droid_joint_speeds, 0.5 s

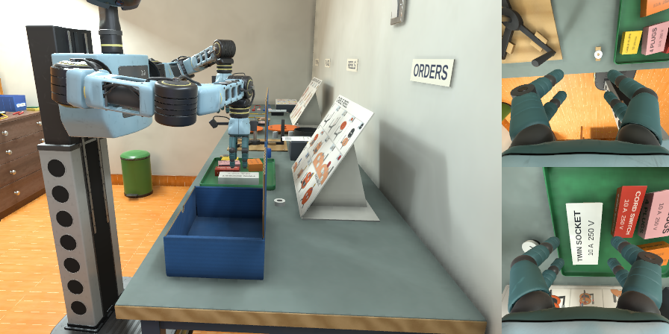R joints 83 16 -85 95 83 -93 -18, 432 5 79, 0 0 -100, -11 99 0, 70, tips 19 -43 131, 19 43 131, -19 43 131, -19 -42 132. L joints 95 91 -74 133 -75 105 -46, 321 330 192, 0 0 -100, 0 -100 0, 59, tips 19 38 131, 19 -38 131, -19 -38 131, -19 38 131. Torso joints 608. Base. Camera 608 -1039 379, -13 95 -29, 99 13 1

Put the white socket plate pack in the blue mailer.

[-0.11, 0.00, -0.14, -0.04, -0.12, 0.17, -0.02, 0.37, 0.000, 0.000, 0.000, 0.000, 0.000, 0.000, 0.000, 0.000, 0.000, 0.000, 0.000, 0.000, 0.00, 0.00, 0.00, 0.00, 0.00, 0.00, 0.00, 0.46, 0.000, 0.000, 0.000, 0.000, 0.000, 0.000, 0.000, 0.000, 0.000, 0.000, 0.000, 0.000, 0.001, 0.000, 0.000, 0.000]
